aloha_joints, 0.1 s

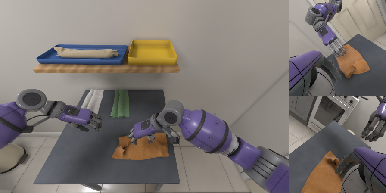R joints 60 31 -57 110 65 -70 -31, 380 9 63, 0 0 -100, 0 100 0, 48, tips 15 15 124, 21 78 125, 4 78 125, -13 79 121. L joints 45 62 -26 105 103 -71 -70, 412 232 118, 6 -13 -99, -3 99 -14, 32, tips 15 -24 124, 21 -70 125, 4 -72 125, -13 -72 122. Torso joints 435. Base. Head 0 45. Camera 167 0 560, 71 0 -70, 0 -100 0
[0.783, 1.084, -0.462, 1.832, 1.806, -1.231, -1.222, 0.34, 0.015, -0.024, 0.124, 0.021, -0.070, 0.125, 0.004, -0.072, 0.125, -0.013, -0.072, 0.122, 1.053, 0.544, -0.989, 1.928, 1.136, -1.219, -0.540, 0.50, 0.015, 0.015, 0.124, 0.021, 0.078, 0.125, 0.004, 0.078, 0.125, -0.013, 0.079, 0.121, 0.435, 0.000, 0.000, 0.000, -0.001, 0.780]

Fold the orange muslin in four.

[0.790, 1.089, -0.448, 1.806, 1.824, -1.244, -1.253, 0.36, 0.015, -0.022, 0.124, 0.021, -0.071, 0.125, 0.004, -0.071, 0.125, -0.013, -0.073, 0.122, 1.059, 0.526, -0.994, 1.913, 1.128, -1.218, -0.538, 0.50, 0.015, 0.015, 0.124, 0.021, 0.078, 0.125, 0.004, 0.078, 0.125, -0.012, 0.079, 0.122, 0.435, 0.000, 0.000, 0.000, -0.001, 0.779]
